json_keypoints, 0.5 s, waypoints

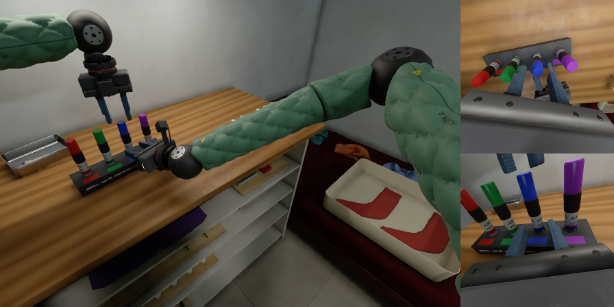R 681 279 64, 53 83 -18, 85 -53 0, 41. L 699 308 161, 1 0 -100, 37 -93 0, 40. Base. Camera 149 2 438, 80 -1 -59, -1 -100 0
{"right": {"points": [617.6, 178.6, 85.2, 655.1, 294.7, 64.1, 706.2, 262.3, 64.0]}, "left": {"points": [698.8, 308.2, 280.7, 710.6, 279.9, 160.8, 688.2, 336.0, 160.5]}, "base": [0.0, 0.0, 0.000]}

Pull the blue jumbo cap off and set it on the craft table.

{"right": {"points": [636.5, 211.5, 77.7, 674.3, 327.3, 56.1, 725.3, 294.9, 56.2]}, "left": {"points": [699.4, 309.0, 248.0, 710.1, 280.5, 128.0, 687.6, 336.6, 127.9]}, "base": [0.1, -0.1, -0.001]}
